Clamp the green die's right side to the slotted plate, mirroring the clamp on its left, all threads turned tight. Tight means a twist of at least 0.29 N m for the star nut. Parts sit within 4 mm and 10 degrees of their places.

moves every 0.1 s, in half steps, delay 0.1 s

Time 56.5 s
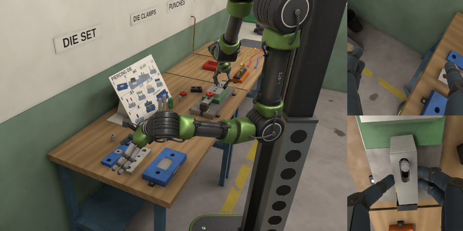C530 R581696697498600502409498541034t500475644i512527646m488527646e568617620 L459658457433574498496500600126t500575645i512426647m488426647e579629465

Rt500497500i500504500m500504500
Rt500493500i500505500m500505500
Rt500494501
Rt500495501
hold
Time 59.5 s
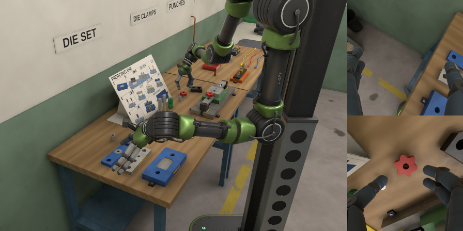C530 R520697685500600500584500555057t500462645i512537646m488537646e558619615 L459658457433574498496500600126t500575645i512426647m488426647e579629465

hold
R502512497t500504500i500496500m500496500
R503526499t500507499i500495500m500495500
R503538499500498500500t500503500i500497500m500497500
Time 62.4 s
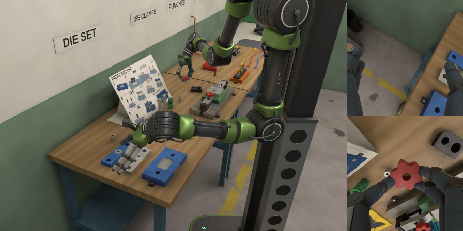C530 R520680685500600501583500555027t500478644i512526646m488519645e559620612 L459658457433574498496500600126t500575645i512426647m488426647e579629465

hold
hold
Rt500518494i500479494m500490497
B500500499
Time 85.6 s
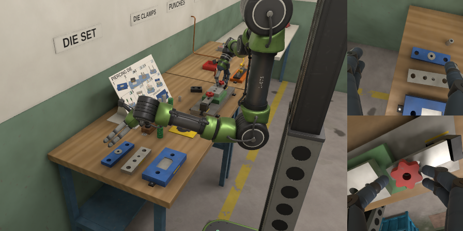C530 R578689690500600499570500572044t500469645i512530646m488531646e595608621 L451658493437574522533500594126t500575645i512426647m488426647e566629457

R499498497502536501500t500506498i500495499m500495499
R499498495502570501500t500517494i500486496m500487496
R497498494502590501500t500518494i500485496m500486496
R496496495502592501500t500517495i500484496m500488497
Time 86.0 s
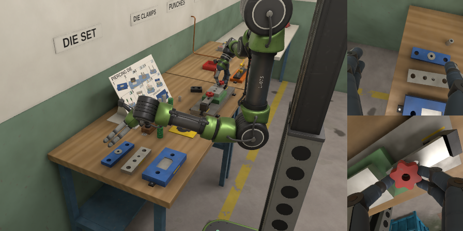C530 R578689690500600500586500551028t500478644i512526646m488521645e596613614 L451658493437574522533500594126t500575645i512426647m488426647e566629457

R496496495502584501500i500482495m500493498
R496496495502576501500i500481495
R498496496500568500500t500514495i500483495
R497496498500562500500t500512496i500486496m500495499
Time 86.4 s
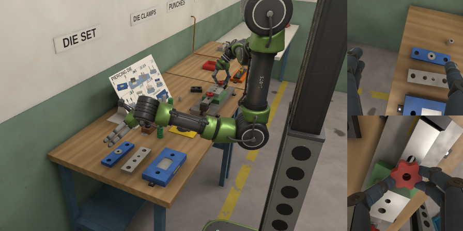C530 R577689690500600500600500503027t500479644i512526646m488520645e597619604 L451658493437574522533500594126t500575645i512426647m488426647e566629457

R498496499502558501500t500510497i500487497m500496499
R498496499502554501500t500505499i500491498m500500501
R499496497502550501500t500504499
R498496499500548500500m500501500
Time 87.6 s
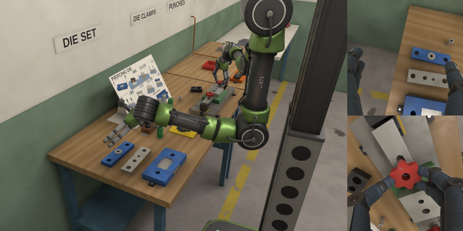C530 R576689691500600500565500424030t500477645i512526647m488522645e595624592 L451658493437574522533500594126t500575645i512426647m488426647e566629457

R501498498500536500500t500506499m500499500
R501498498501534498500t500505499
R500498500501534498500i500492498m500501500
R500498500500532500500t500504499i500493498
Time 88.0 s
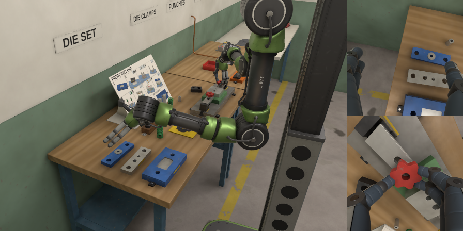C530 R576689691500600500547500412029t500477645i512525647m488521646e594624590 L451658493437574522533500594126t500575645i512426647m488426647e566629457

R501498498502532501500i500494498m500502500
R501498498502530501500t500503499
Ri500492498
R501498498500510500500i500494499
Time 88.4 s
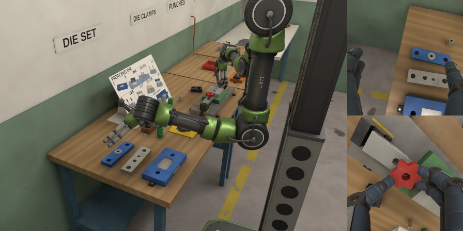C530 R576689691500600501530501404030t500477645i512526646m488522646e593625589 L451658493437574522533500594126t500575645i512426647m488426647e566629457

Rt500501500i500498500m500500501
Rt500499500i500501500m500501500
Rt500498500i500502500m500502500
Rt500496500i500504500m500504500
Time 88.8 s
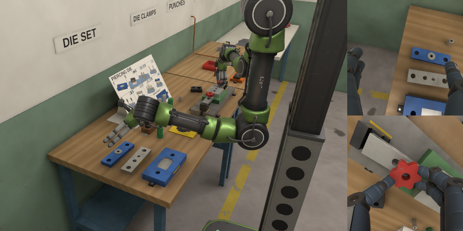C530 R576689691500600500527501404032t500475645i512527647m488522646e593625589 L451658493437574522533500594126t500575645i512426647m488426647e566629457

Rt500495500i500505500m500505500
R503500499t500489500i500511499m500514500
Ri500510500
R503498499i500504500m500509500
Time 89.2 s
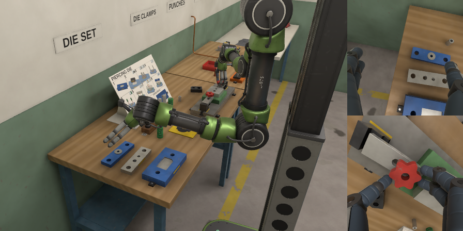C530 R576689692500600500527500404051t500466645i512536646m488533646e593625589 L451658493437574522533500594126t500575645i512426647m488426647e566629457

hold
R503498499500494500500m500501501
R506498497500460500500
R510498494500424500500
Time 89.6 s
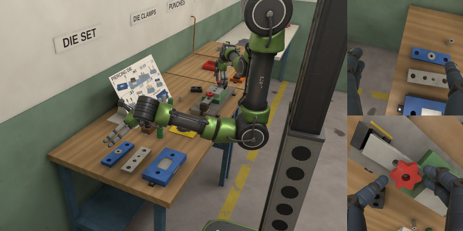C530 R577689692500600500534500406055t500464645i512536647m488537647e594624590 L451658493437574522533500594126t500575645i512426647m488426647e566629457

R510498494500394500500
R508498498500376500500
R504498500502368501500
R502496501502364501500
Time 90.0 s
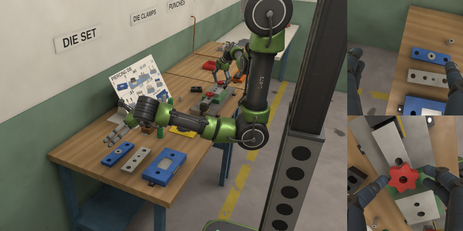C530 R578690691501600500587499450055t500464645i512536647m488536647e596622597 L451658493437574522533500594126t500575645i512426647m488426647e566629457

R500496500501364503500
R500496500499364502500
R502496497499364502500
R503496490500364500500
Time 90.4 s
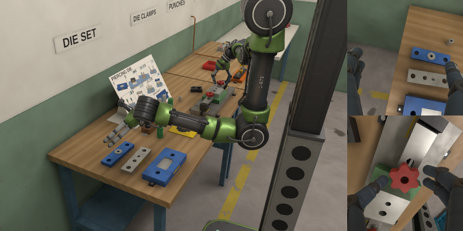C530 R578690691500600501595500531055t500464645i512536647m488536647e596614612 L451658493437574522533500594126t500575645i512426647m488426647e566629457

R505496487500392500500
R502496489497438501500
hold
R502496497
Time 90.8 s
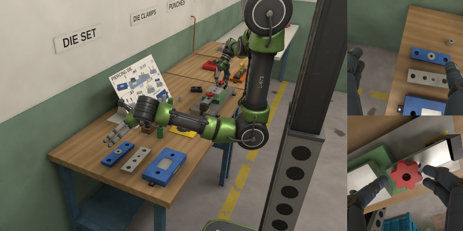C530 R578689690500600500570500572055t500464645i512536647m488536647e595608620 L451658493437574522533500594126t500575645i512426647m488426647e566629457

hold
Ri500499500m500499500
Rt500509501i500491500m500491500
R502496501t500511501i500488500m500488500
Rt500511500i500488500m500488500
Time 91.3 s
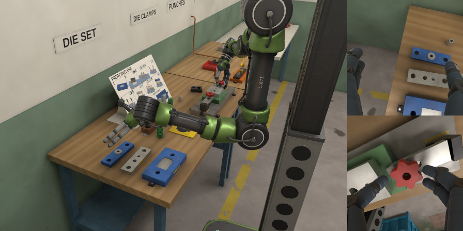C530 R579689690500600500570500572048t500467646i512532647m488532647e595608620 L451658493437574522533500594126t500575645i512426647m488426647e566629457

Rt500506498i500495499m500495499
R502496497503506499500t500517494i500486496m500487496
R502496497503518499500t500525490i500480493m500481493
R499496497500528500500t500521492i500481494m500485495
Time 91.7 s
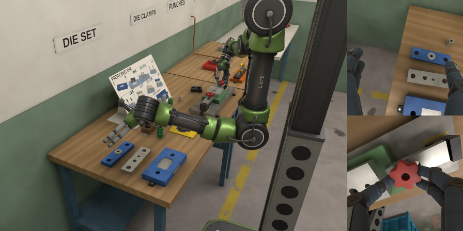C530 R579689690500600500571500570029t500478644i512526646m488521645e595609619 L451658493437574522533500594126t500575645i512426647m488426647e566629457

R499496497500534500500t500515495i500482495m500491498
R499496497500536500500t500513496i500485496m500492498
R500496496502536501500t500507499i500489498m500497500
R500496496502536501500t500506499i500490498
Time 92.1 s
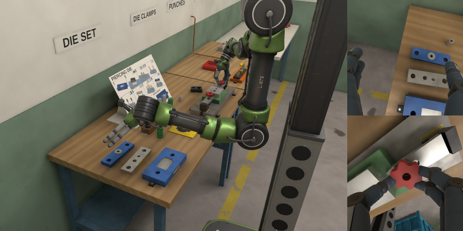C530 R578689690500600500584500554027t500478644i512526647m488520645e596612615 L451658493437574522533500594126t500575645i512426647m488426647e566629457

R499496497500534500500t500506499m500498500
R499498497500534500500t500505499i500492498m500499500
R499498497500534500500t500504499i500493498m500501500
R499498497502528501500i500494498
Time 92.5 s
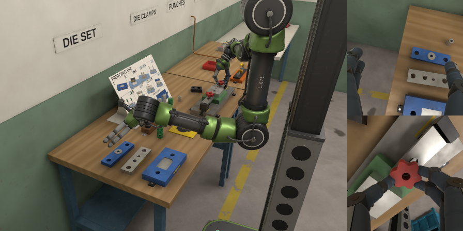C530 R578689690500600500594500535028t500477645i512526647m488520646e596614612 L451658493437574522533500594126t500575645i512426647m488426647e566629457

Rt500503499m500502500
Rt500501499i500497499m500501500
R502500497500502500500t500499500i500499500m500499500
Rt500498500i500501500m500501500
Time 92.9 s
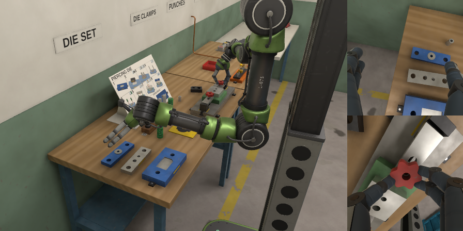C530 R578689690500600500597500526029t500477644i512526647m488521646e597615610 L451658493437574522533500594126t500575645i512426647m488426647e566629457

Rt500497500i500503500m500503500
R500500496t500496500i500504500m500505500
Rt500491501i500509500m500513501
R502498501500476500500t500490501i500512500m500517501
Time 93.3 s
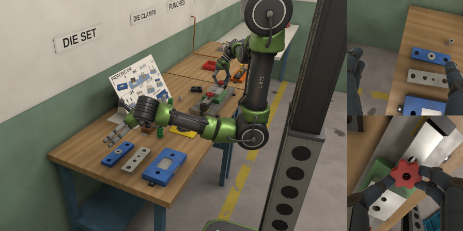C530 R578689690500600500597500526035t500473645i512529647m488523645e596615610 L451658493437574522533500594126t500575645i512426647m488426647e566629457

R504498509500438500500t500491501i500512500m500517501
R503496511500406500500t500495500i500503500m500507500
R500496507500392500500i500498500m500501500
R503496499500388500500m500497500
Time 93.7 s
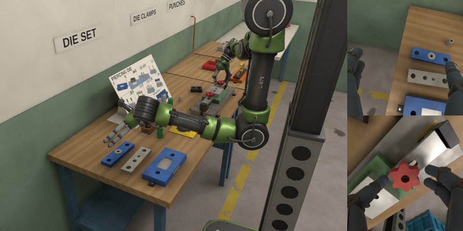C530 R578690692500600501580499560058t500463646i512539647m488539646e595608621 L451658493437574522533500594126t500575645i512426647m488426647e566629457

R507496492500386500500
R509496489498410499500
R506494490498448499500
hold
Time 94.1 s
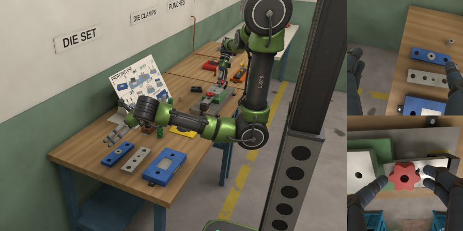C530 R579690691500600500530500595056t500463645i512536647m488536647e591601627 L451658493437574522533500594126t500575645i512426647m488426647e566629457

hold
R501498498
hold
hold
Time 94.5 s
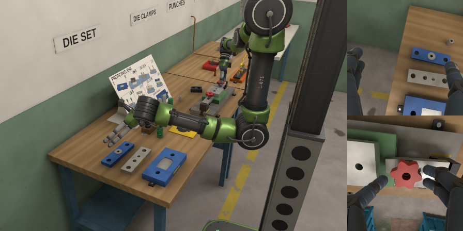C530 R579689691500600500526500597056t500463645i512536647m488536647e591601628 L451658493437574522533500594126t500575645i512426647m488426647e566629457

Rt500501500i500499500m500499500
Rt500509500i500491500m500491500
R499496497t500512500i500488500m500488500
Rt500511500i500488500m500488500
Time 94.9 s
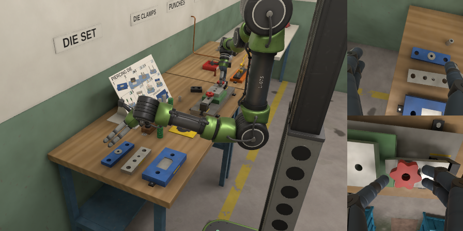C530 R579689691500600500526500597043t500470646i512530647m488530647e591601628 L451658493437574522533500594126t500575645i512426647m488426647e566629457

R499496497500502500500t500508498i500493498m500494499
R499498497500512500500t500516494i500487496m500488496
R500498496500522500500t500513495i500490496m500491497
R500496496501530503500t500510497i500489497
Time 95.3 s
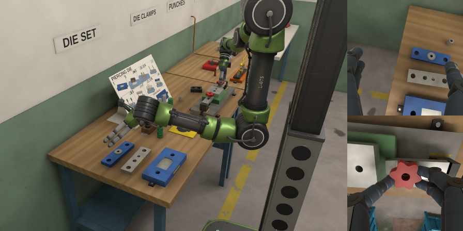C530 R579689691501600500532500595028t500477644i512526646m488520645e591602627 L451658493437574522533500594126t500575645i512426647m488426647e566629457

R500496496501534503500i500488497m500498500
R500496496500534500500
R500496496500534500500t500509498
R500496496500534500500
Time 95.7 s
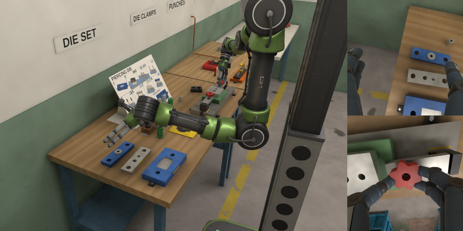C530 R579689691500600500550500586028t500477644i512526646m488520645e593605624 L451658493437574522533500594126t500575645i512426647m488426647e566629457

R499496497500534500500
R499496497500534500500t500507498i500489497m500499500
R499496497502538501500
R499496497502556501500t500506498i500490497
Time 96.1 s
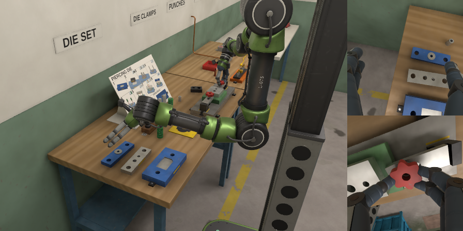C530 R578689690500600500568500573028t500477644i512526646m488520645e594608621 L451658493437574522533500594126t500575645i512426647m488426647e566629457

R498496496502576501500t500509498i500488497m500497500
R498496496500590500500t500516495i500482495m500492498
R496496495500594500500t500518493i500481494m500490497
R495498497502596501500t500519493i500479494m500490497
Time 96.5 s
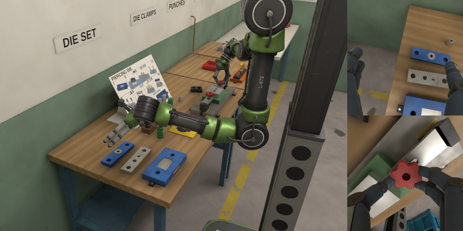C530 R578689690501600500595499532027t500478644i512526646m488520645e596614612 L451658493437574522533500594126t500575645i512426647m488426647e566629457

R495498497502596501500t500517494i500480494
R497496498502596501500t500516494
R497496498501596503500m500492498
R497496501501596503500t500518493i500479493m500490497
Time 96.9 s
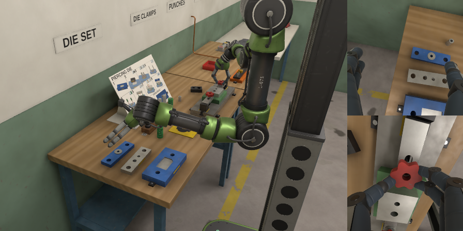C530 R577689691500600500596500473026t500479644i512525647m488519645e596620600 L451658493437574522533500594126t500575645i512426647m488426647e566629457

R497496501502596501500t500520492i500478492m500489496
R497496501500596500500t500521491i500476492m500487496
R497496501502596501500m500488496
R499496502502596501500i500477492
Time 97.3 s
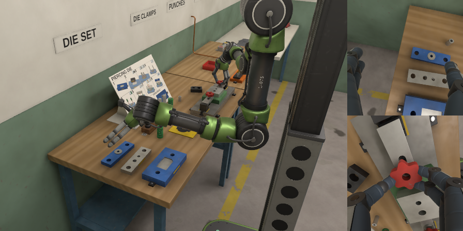C530 R576689691500600499565499424026t500479644i512525646m488519645e595624593 L451658493437574522533500594126t500575645i512426647m488426647e566629457

R499496502502592501500
R500496500502566501500
R502498497500484500500t500520492i500480493
hold
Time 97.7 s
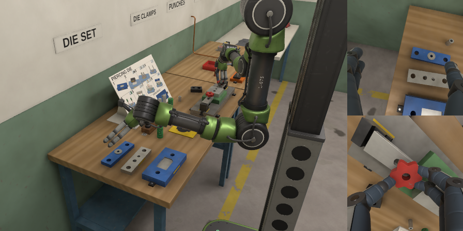C530 R576689692500600500536500407026t500479644i512525646m488519645e594624590 L451658493437574522533500594126t500575645i512426647m488426647e566629457

Ri500478492m500489496
hold
R502498497500498500500
hold
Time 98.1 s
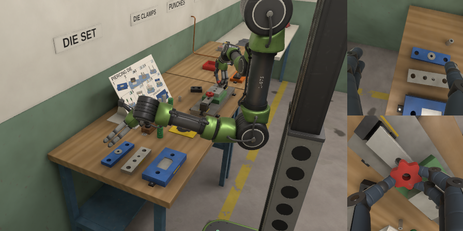C530 R576689692500600500547500412025t500479644i512525646m488518645e594624591 L451658493437574522533500594126t500575645i512426647m488426647e566629457

R500498496500502500500m500491497
R502498497500504500500
R502498497500508500500
R501496498500508500500
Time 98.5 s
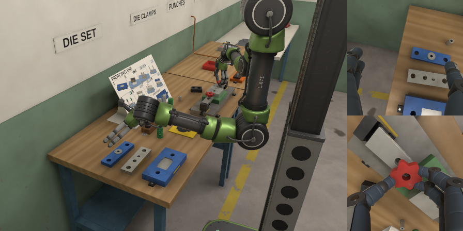C530 R576689692500600499543500410025t500479644i512525646m488518645e594624591 L451658493437574522533500594126t500575645i512426647m488426647e566629457

R501496498500510500500
R501496498502512501500
R501498498502514501500
R501498498502514501500t500519493i500479493m500490497
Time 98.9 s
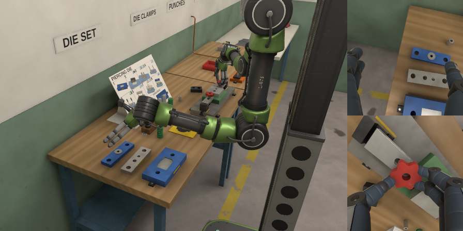C530 R576689692500600500538500408026t500479644i512525646m488519645e594624590 L451658493437574522533500594126t500575645i512426647m488426647e566629457

R501498498500516500500
R501498498500516500500
R501498498500514500500
R501498498500512500500
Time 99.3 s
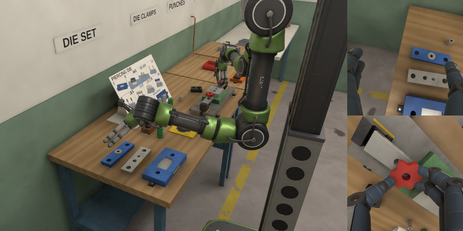C530 R576689692500600500533500406026t500479644i512525646m488519645e594624590 L451658493437574522533500594126t500575645i512426647m488426647e566629457

R501498498500510500500
R501498498500510500500
R501498498502510501500
R501498498502512501500
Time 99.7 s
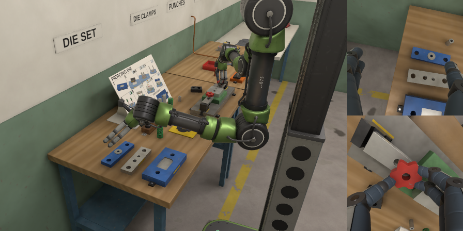C530 R576689692500600500531500405026t500479644i512525646m488519645e593624590 L451658493437574522533500594126t500575645i512426647m488426647e566629457

hold
hold
hold
R502498497500502500500t500514495i500486496m500492498
R502498497500498500500t500504499i500496499m500498499
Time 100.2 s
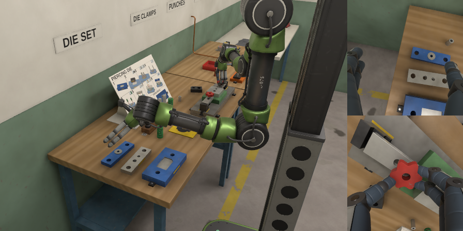C530 R576689692500600500530500405026t500479644i512525646m488519645e593624590 L451658493437574522533500594126t500575645i512426647m488426647e566629457

Rt500499500i500501500m500501500
R502496497502502501500t500498500i500502500m500502500
R503474495504498500500t500497500i500503500m500504500
R504448493510492499500t500496500i500504500m500506500
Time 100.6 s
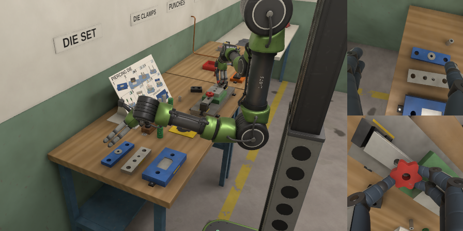C530 R576689692500600500532500405030t500476645i512527646m488521646e594625589 L451658493437574522533500594126t500575645i512426647m488426647e566629457

R511432485525474496500t500487501i500512500m500516501
R517434475542458492500i500510500
R522438462553448492500t500491501i500505500m500510501
R519434456561450494500t500497500m500503500
